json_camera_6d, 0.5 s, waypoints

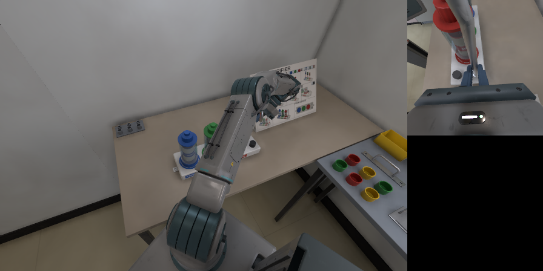R 220 -65 885, -65 66 36, -37 -70 61, 12. Base. Head -52 49. Camera 1610, 0 -66 -75
{"arm": {"position": [0.220, -0.065, 0.885], "rotation": [-0.660, -0.266, -0.703, -0.370, -0.699, 0.612], "gripper": 0.012}, "base": [0.000, 0.000, 0.000], "head": [-0.910, 0.855]}

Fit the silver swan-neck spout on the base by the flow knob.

{"arm": {"position": [0.219, -0.063, 0.884], "rotation": [-0.596, -0.304, -0.743, -0.395, -0.695, 0.601], "gripper": 0.000}, "base": [0.000, 0.000, 0.000], "head": [-0.908, 0.855]}
